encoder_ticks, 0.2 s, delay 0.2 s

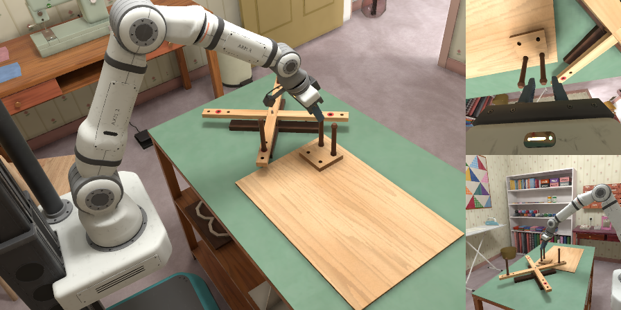R joints 3 26 101 1 28 -1, 680 -29 152, 42 -1 -91, 4 100 1, 34. Torso joints 415. Base. Camera 115 -828 873, 26 71 -65, 88 -45 -14
2080,2344,3199,2058,2369,2038,34,415,0,0,2048

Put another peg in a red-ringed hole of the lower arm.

2079,2353,3198,2050,2358,2045,34,415,0,0,2048
